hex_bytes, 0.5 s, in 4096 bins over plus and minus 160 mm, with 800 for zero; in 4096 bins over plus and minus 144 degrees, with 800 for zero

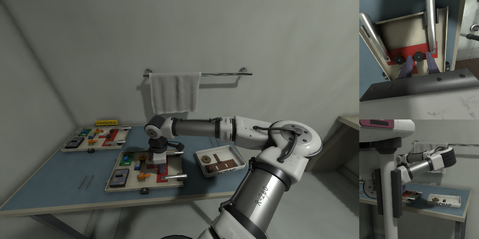R -79 480 329, 1 100 0, 13 -1 -99, 34. Base. Camera 519, 0 56 83, 100 0 0

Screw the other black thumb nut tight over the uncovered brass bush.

79B9864327FD8006DF5DA800800800
